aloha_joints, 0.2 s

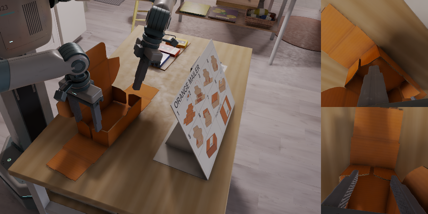R joints 94 30 -92 101 -84 86 -28, 595 -96 88, -2 7 -100, -99 -16 1, 72. L joints 93 38 -88 96 -73 81 -58, 609 128 121, -9 -31 -95, 90 -43 5, 0. Torso joints 665. Base. Camera 1172 -490 768, -44 60 -67, 78 63 6
[1.628, 0.661, -1.531, 1.683, -1.277, 1.419, -1.006, 0.00, 1.648, 0.517, -1.610, 1.759, -1.467, 1.494, -0.491, 0.57, 0.665, 0.000, 0.000, 0.000]

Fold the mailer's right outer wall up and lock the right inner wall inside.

[1.636, 0.726, -1.533, 1.716, -1.291, 1.512, -1.245, 0.00, 1.629, 0.518, -1.626, 1.771, -1.496, 1.473, -0.479, 0.57, 0.664, 0.000, 0.000, 0.000]
